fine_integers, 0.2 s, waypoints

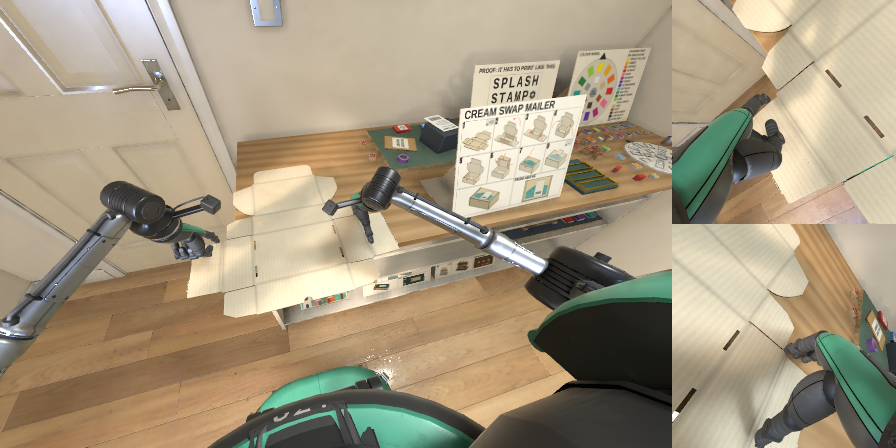R 488 -204 820, -12 -17 -98, 99 0 -12, 96, tips 15 -12 123, 21 104 125, 4 106 125, -13 107 122, -28 104 102. L 439 205 828, -47 0 -88, -88 -1 47, 0, tips 26 -83 88, 27 -143 97, 6 -40 64, -10 -38 58, -20 -34 58. Base. Head -14 45. Camera 124 -20 1308, 61 -17 -78, -24 -97 3
48804,-20368,82015,21747,22011,-3183,9600,1507,-1230,12298,2078,10440,12458,392,10619,12513,-1253,10679,12159,-2816,10444,10218,43882,20533,82759,19524,-19394,-4909,0,2641,-8331,8751,2651,-14267,9724,551,-4046,6394,-996,-3786,5835,-1983,-3408,5819,0,0,0,-2470,7844

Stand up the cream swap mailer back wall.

48720,-20305,81780,21743,22146,-3282,9600,1492,-1200,12307,2178,10908,12269,493,10586,12543,-1256,10666,12164,-2816,10434,10224,43890,20561,82816,19532,-19391,-4929,0,2723,-8314,8762,2685,-14313,9640,552,-4047,6384,-1020,-3752,5925,-1983,-3608,5619,-2,13,1,-2480,7841
